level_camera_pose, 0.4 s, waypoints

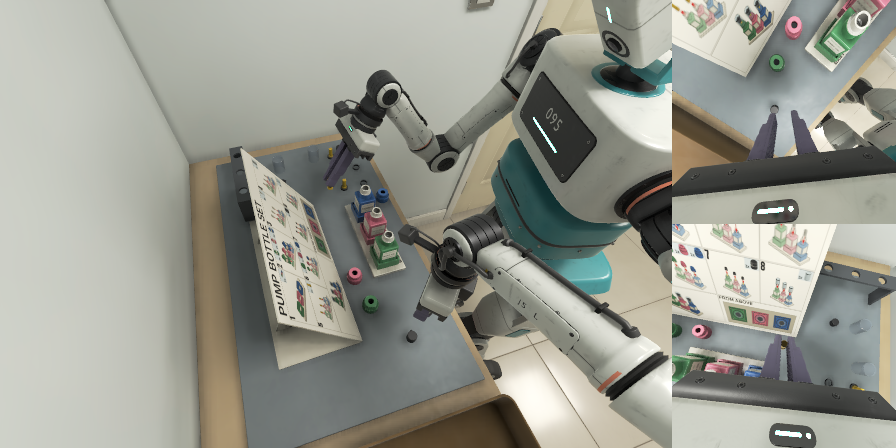R -24 606 589, -47 87 -18, -35 0 94, 11. L 169 623 246, -4 100 4, 47 -1 88, 27. Base. Camera 754, -1 81 59, 100 1 0
R494651397453587482465500594011 L542656312496600504547499588027 B500500500

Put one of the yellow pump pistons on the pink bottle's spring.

R511644382466586463427501569008 L544659308500600500547500588027
